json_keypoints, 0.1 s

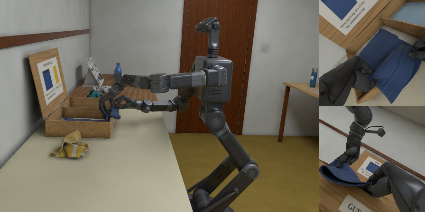R 575 -77 947, 86 32 -41, 38 14 91, 0, tips 14 33 125, 21 47 125, 3 48 126, -13 47 122, -28 49 109. L 608 58 939, -9 2 -100, -99 14 9, 4, tips 15 -33 124, 21 -52 126, 4 -53 125, -12 -52 121, -28 -49 110. Base. Camera 448 1896 1447, -8 -97 -24, -100 7 5
{"right": {"points": [471.9, -114.5, 995.8, 570.9, -78.1, 937.8, 578.5, -75.2, 956.1], "thumb": [13.7, 33.0, 124.6], "index": [21.5, 47.1, 124.6], "middle": [3.2, 47.8, 125.8], "ring": [-12.7, 46.6, 121.8], "little": [-27.6, 48.5, 109.3]}, "left": {"points": [618.3, 55.2, 1058.8, 595.5, 59.4, 940.4, 619.5, 55.9, 938.2], "thumb": [14.5, -33.4, 124.4], "index": [20.8, -51.9, 126.1], "middle": [4.3, -53.5, 125.5], "ring": [-12.1, -51.7, 121.2], "little": [-28.0, -49.1, 109.7]}, "base": [0.0, 0.0, 0.000]}

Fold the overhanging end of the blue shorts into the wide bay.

{"right": {"points": [471.8, -114.5, 996.0, 570.8, -78.2, 937.9, 578.5, -75.2, 956.3], "thumb": [21.1, 76.1, 101.3], "index": [17.6, 24.6, 112.2], "middle": [5.1, 35.2, 118.6], "ring": [-12.6, 47.3, 121.8], "little": [-27.5, 49.2, 109.3]}, "left": {"points": [626.7, 56.8, 1056.6, 604.2, 62.8, 938.5, 623.9, 58.5, 936.2], "thumb": [16.7, -52.8, 117.7], "index": [19.7, -40.0, 121.3], "middle": [4.6, -47.7, 122.7], "ring": [-12.1, -51.1, 121.0], "little": [-27.9, -49.4, 109.6]}, "base": [0.1, 0.0, 0.000]}
